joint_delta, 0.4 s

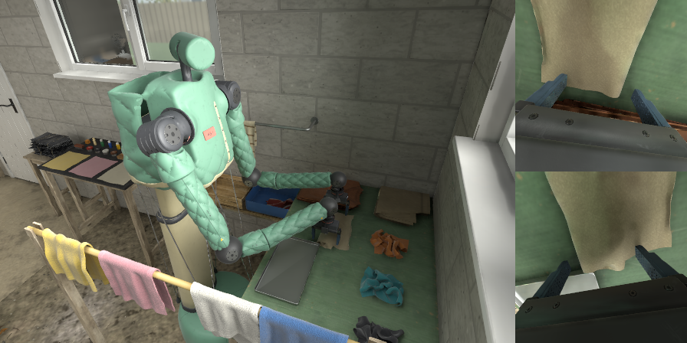R joints 21 1 -48 87 16 -99 -41, 627 143 831, 0 0 -100, 100 0 0, 110. L joints 2 12 4 100 12 -102 -92, 626 381 830, 0 0 -100, -100 0 0, 110. Torso joints 945. Base. Camera 836 -1029 1974, -37 77 -53, 92 40 -6

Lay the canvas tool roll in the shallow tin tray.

R498500498487498515498501 L498500497486500517500500 B500500500
